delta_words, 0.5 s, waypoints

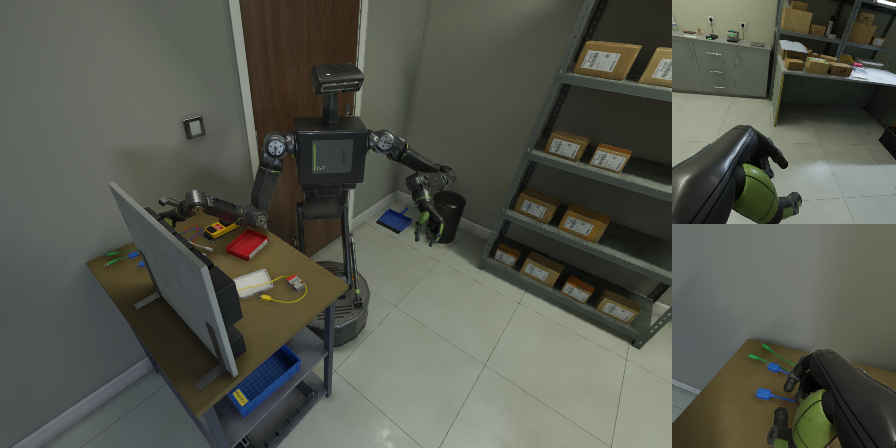R -636 783 930, -38 81 -45, -77 0 64, 10, tips 18 29 106, 18 65 108, 6 43 74, -10 40 66, -21 39 60. L 326 705 856, -36 70 -61, -86 0 51, 19, tips 15 -23 124, 15 -71 125, 7 -44 74, -10 -40 66, -22 -39 59. Base. Camera 909, 2 60 80, 100 -3 0

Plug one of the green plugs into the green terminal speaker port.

R left 162 down 42 away 8 tipaway 1 cw 5 close 1t500500500i500501500m500500500r500500500l500500499 L left 1 tipaway 0 close 1t500500500i500500500m500500500r500500500l500500500 B500500500
